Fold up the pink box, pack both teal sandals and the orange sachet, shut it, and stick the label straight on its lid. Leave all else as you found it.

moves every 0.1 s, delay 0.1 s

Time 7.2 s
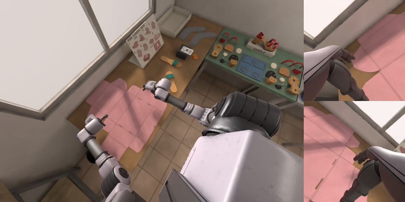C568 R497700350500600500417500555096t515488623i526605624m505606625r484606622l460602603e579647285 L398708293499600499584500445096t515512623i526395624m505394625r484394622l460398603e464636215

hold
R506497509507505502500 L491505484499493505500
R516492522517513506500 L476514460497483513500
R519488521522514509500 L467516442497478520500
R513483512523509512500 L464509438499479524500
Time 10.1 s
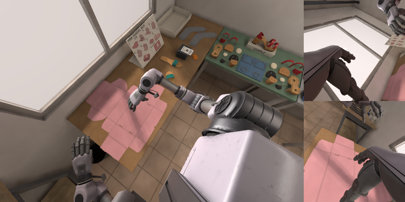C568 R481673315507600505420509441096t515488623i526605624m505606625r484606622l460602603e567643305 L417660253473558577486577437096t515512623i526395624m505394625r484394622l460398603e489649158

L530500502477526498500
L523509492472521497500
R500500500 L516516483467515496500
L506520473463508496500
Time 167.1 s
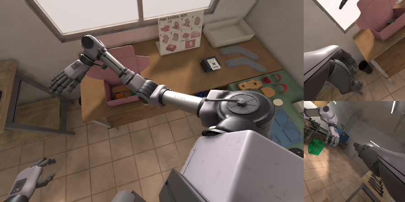C568 R407624319466586462442450436030t556604575i530643597m505653602r480645598l456622585e498614309 L387643226490599511527514405036t515479624i523427625m505427625r487427622l466427610e449637156

B527528426
B528529423
B529530420
B529530422
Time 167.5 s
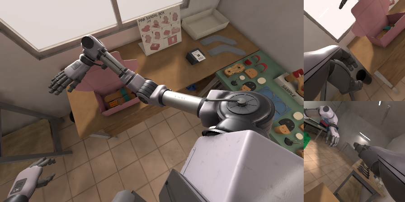C568 R407623319466586462443449436030t556604575i530643597m505653602r480645598l456622585e498614309 L387643226490599511527514405036t515479624i523427625m505427625r487427622l466427610e449637156

B529530421
B528529424
R500500500 B526527428
B524525433
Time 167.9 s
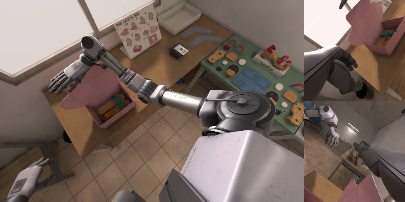C568 R407623319466586462443449436030t556604575i530643597m505653602r480645598l456622585e498614309 L387643226490599511527514405036t515479624i523427625m505427625r487427622l466427610e449637156

B521522440
B518520448
B515517457
B512513467
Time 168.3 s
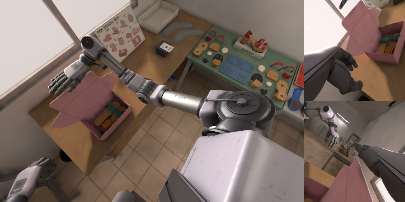C568 R407623319466586462443449436030t556604575i530643597m505653602r480645598l456622585e498614308 L387643226490599511527514405036t515479624i523427625m505427625r487427622l466427610e451637155

B508509478
B503504489
hold
hold
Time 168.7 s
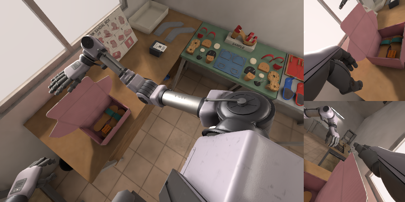C568 R407623319466586462443449436030t556604575i530643597m505653602r480645598l456622585e497614308 L387643226490599512527514405036t515479624i523427625m505427625r487427622l466427610e453637154

hold
hold
R499514501
R499528502500500499500
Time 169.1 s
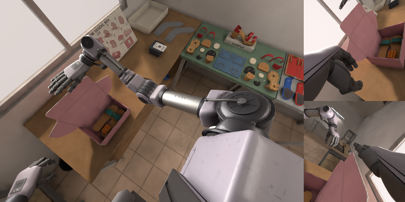C568 R407624319466586462443450435030t556604575i530643597m505653602r480645598l456622585e497614308 L387643226490599512527514405036t515479624i523427625m505427625r487427622l466427610e453637154

R499530501
R500523500
R503517498502500502500
R508511495503500504500
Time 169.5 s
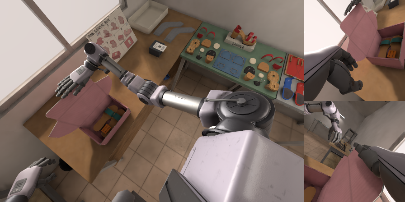C568 R407635319467587462442450435030t556604575i530643597m505653602r480645598l456622585e499616307 L387643226490599512527514405036t515479624i523427625m505427625r487427622l466427610e453637154

R512507492504500507500
R515506490505500508500
R517508489506500508500
R517510489506500509500
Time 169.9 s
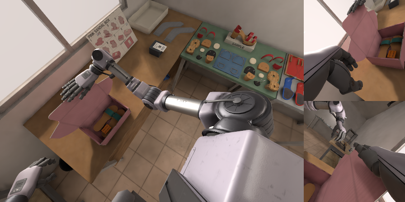C568 R412637316458585469448449432030t556604575i530643597m505654601r480645598l456622585e506627302 L387643226490599512527514405036t515479624i523427625m505427625r487427622l466427610e453637154

R516513489505500509500
R515518490505500508500m500499501
R514525490506499508500
R513532491506499509500
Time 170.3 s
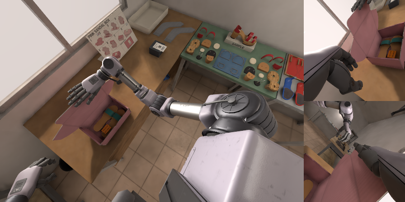C568 R417640312446581478455449427030t556604575i530643597m505654601r480645598l456622585e515636296 L387643226490599512527514405036t515479624i523427625m505427625r487427622l466427610e453637154

R511539492505499510500m500498502
R506538495506500512500
R499537501507500512500
R494535505508499512500m500498503
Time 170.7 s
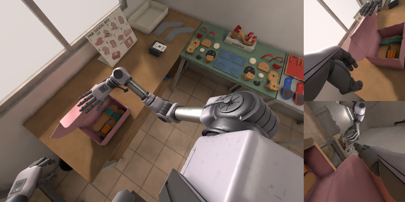C568 R420654310433573485463450422030t556604575i530643597m505654601r480645598l456622585e523642291 L387643226490599512527514405036t515479624i523427625m505427625r487427622l466427610e453637154

R490526508509499513500
R488517508510500514500
R487511509511500515500
R488507509511500515500
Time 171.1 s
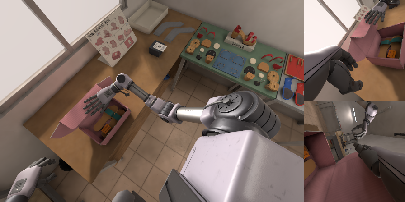C568 R416663313420559493473454416031t556604575i530643597m505655600r480645598l456622585e524641292 L387643226490599512527514405036t515479624i523427625m505427625r487427622l466427610e453637154

R488505509511500515500
R488505509511500515500
R488505509512501515500m500496504
R488504508511501514500
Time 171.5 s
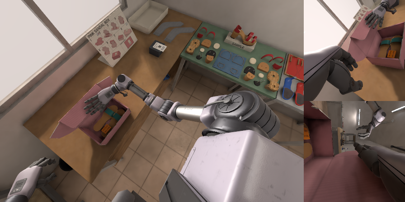C568 R410664317408540501483462409031t556604575i530643597m505655600r480645598l456622585e522640295 L387643226490599512527514405036t515479624i523427625m505427625r487427622l466427610e453637154

R493504505507500508500m500495505
R498502502502500501500m500495506
R507498496495500491500
R514496491489500482500
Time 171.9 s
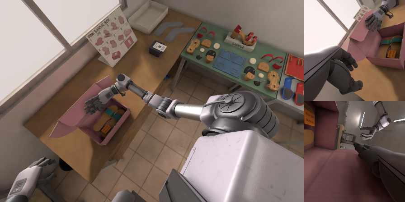C568 R408664319405532503485466407030t556604575i530643597m505653602r480645598l456622585e521639296 L387643226490599512527514405036t515479624i523427625m505427625r487427622l466427610e453637154

R517495488486500478500
R517494488486500478500
R517488489486500478500
R516481490487500479500m500498502
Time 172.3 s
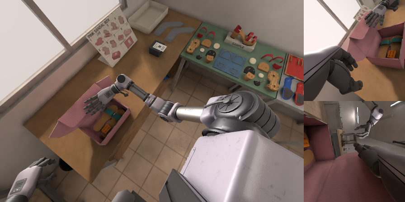C568 R416663313420560494473454415029t556604575i530643597m505652604r480645598l456622585e524642292 L387643226490599512527514405036t515479624i523427625m505427625r487427622l466427610e453637154

R512471492489500482500
R506463496491500486500m500499501
R500457500492500489500
R498456505493500490500m500501498
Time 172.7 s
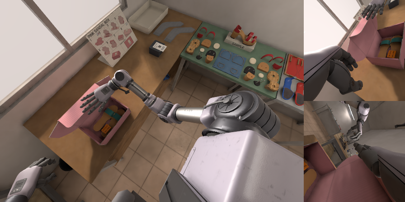C568 R421650310437576483461450423029t556604575i530643597m505651605r480645598l456622585e520640293 L387643226490599512527514405036t515479624i523427625m505427625r487427622l466427610e453637154

R512462514495500493500m500502497
R529469524
R540475529m500502499
R538478527
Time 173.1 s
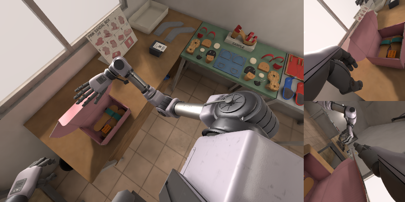C568 R428635317443579479457449426030t556604575i530643597m505653602r480645598l456622585e526637305 L387643226490599512527514405036t515479624i523427625m505427625r487427622l466427610e453637154

R524486517
R508496505m500500499
Rm500501498
Rm500500499
